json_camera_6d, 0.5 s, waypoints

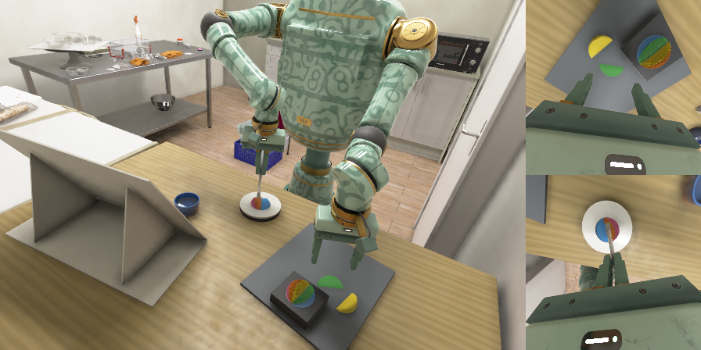R -5 -15 837, -8 84 54, -99 -10 2, 6. L 148 176 615, -8 84 54, -99 -14 7, 70. Base. Camera 554, 7 -84 -54
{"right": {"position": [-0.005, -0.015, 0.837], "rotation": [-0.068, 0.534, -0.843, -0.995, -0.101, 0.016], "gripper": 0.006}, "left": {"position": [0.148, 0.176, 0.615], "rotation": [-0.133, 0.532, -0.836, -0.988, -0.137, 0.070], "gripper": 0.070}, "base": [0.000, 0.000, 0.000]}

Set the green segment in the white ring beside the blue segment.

{"right": {"position": [0.004, -0.016, 0.838], "rotation": [-0.070, 0.535, -0.842, -0.995, -0.098, 0.020], "gripper": 0.000}, "left": {"position": [0.154, 0.181, 0.605], "rotation": [-0.078, 0.537, -0.840, -0.994, -0.105, 0.026], "gripper": 0.070}, "base": [0.000, 0.000, 0.000]}
